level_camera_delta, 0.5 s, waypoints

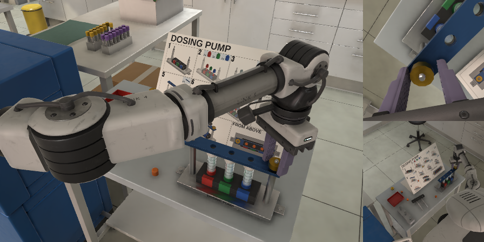R 192 438 429, -1 100 -2, -41 1 91, 37. Base. Camera 579, -1 61 79, 100 1 0

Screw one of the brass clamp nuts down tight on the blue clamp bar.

R500500500501428501483
